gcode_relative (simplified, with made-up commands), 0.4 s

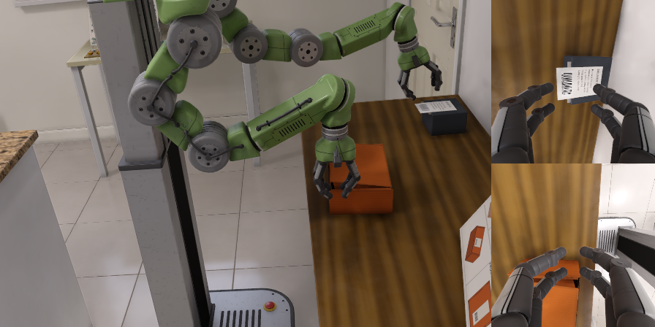R 366 -173 116, 0 0 -100, -100 0 0, 20, tips 18 -17 147, 18 18 146, -18 18 147, -18 -17 146. L 691 348 141, 32 1 -95, 95 3 32, 59, tips 18 38 146, 18 -38 147, -18 -38 147, -18 38 147. Base. Camera 277 -1321 849, -9 87 -49, 99 5 -11

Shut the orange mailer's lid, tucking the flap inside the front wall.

T1 G91 G1 X16.2 Y66.7 Z5.0 A-0.2 B-0.5 C-4.1 S20.1
T2 G91 G1 X0.0 Y0.0 Z0.0 A0.0 B0.0 C0.0 S59.8
